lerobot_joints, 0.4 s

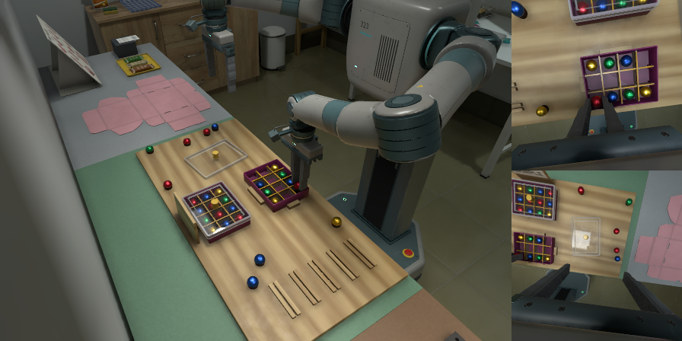R joints 96 57 -81 121 -80 100 -115, 500 -296 266, 0 0 -100, 0 -100 0, 128. L joints 94 24 -113 124 -99 71 -79, 449 70 67, 0 0 -100, 0 -100 0, 27. Torso joints 692. Base. Camera 965 698 791, -39 -66 -64, -85 53 -3
{"right_j1.pos": 96.2, "right_j2.pos": 57.0, "right_j3.pos": -80.9, "right_j4.pos": 121.1, "right_j5.pos": -79.7, "right_j6.pos": 100.4, "right_j7.pos": -114.6, "right_grip.pos": 100, "left_j1.pos": 94.2, "left_j2.pos": 24.1, "left_j3.pos": -112.7, "left_j4.pos": 124.4, "left_j5.pos": -99.2, "left_j6.pos": 70.7, "left_j7.pos": -78.8, "left_grip.pos": 21, "t1.pos": 692.1, "forward.pos": 0.0, "left.pos": 0.0, "turn_left.pos": 0.0}

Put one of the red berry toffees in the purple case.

{"right_j1.pos": 96.2, "right_j2.pos": 57.0, "right_j3.pos": -80.9, "right_j4.pos": 121.1, "right_j5.pos": -79.7, "right_j6.pos": 100.4, "right_j7.pos": -114.6, "right_grip.pos": 100, "left_j1.pos": 93.7, "left_j2.pos": 24.1, "left_j3.pos": -112.9, "left_j4.pos": 124.3, "left_j5.pos": -99.7, "left_j6.pos": 70.5, "left_j7.pos": -78.7, "left_grip.pos": 17, "t1.pos": 692.1, "forward.pos": 0.2, "left.pos": 0.0, "turn_left.pos": 0.0}
